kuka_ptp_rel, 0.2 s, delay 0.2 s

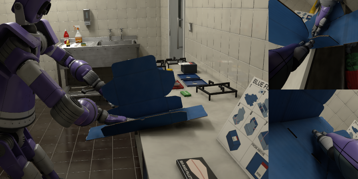R joints 63 32 -97 106 -15 -76 91, 449 -54 819, 34 -9 -94, 94 12 33, 30, tips 55 104 75, 26 144 96, 3 155 100, -17 145 98. L joints 40 66 -60 124 12 -32 24, 410 177 879, 39 7 -92, -60 77 -20, 34, tips 57 -104 74, 22 -152 84, 4 -153 101, -18 -145 97. Torso joints 494. Base. Camera 413 -1324 1420, 6 96 -28, 100 -8 -4

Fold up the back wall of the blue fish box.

R: PTP_REL {A1 1.74, A2 -1.32, A3 -0.28, A4 -2.86, A5 1.66, A6 1.73, A7 -0.03}
R: GRIP(12.3)
L: PTP_REL {A1 0.54, A2 0.84, A3 -0.41, A4 0.70, A5 5.73, A6 -1.69, A7 2.17}
L: GRIP(27.4)
L: SET_index({index_x 1.1, index_y 2.6, index_z 1.8})
SET_base({forward -0.4, left -0.1, turn_left -0.01})
